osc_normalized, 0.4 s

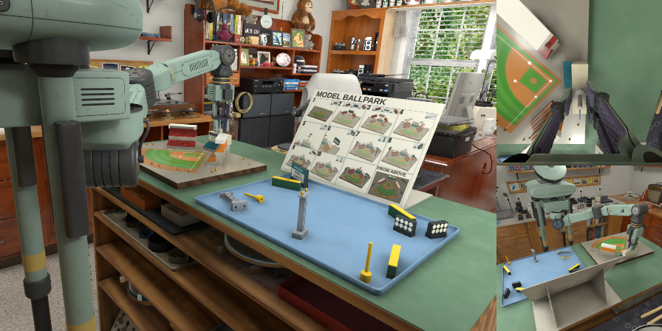R 774 330 114, 0 0 -100, 100 -3 0, 24. Base. Camera -66 -699 349, 67 69 -27, 73 -68 5

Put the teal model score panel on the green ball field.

[0.003, -0.316, 0.386, -0.003, -0.001, -0.076, 0.60, 0.000, 0.000, 0.000]
